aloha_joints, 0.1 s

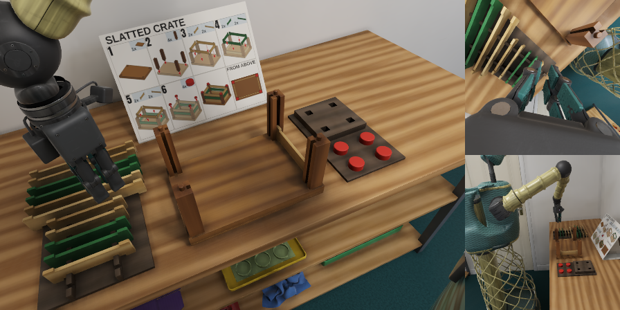R joints 117 2 54 105 112 53 -13, 604 172 1009, 0 -1 -100, -99 -17 0, 16. Torso joints 754. Base. Camera 213 162 1361, 60 -37 -71, -60 -79 -9
[2.038, 0.043, 0.951, 1.832, 1.962, 0.933, -0.233, 0.14, 0.754, 0.000, 0.000, 0.000]

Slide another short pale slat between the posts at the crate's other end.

[1.995, -0.037, 0.926, 1.762, 1.958, 0.891, -0.071, 0.14, 0.754, 0.000, 0.000, 0.000]
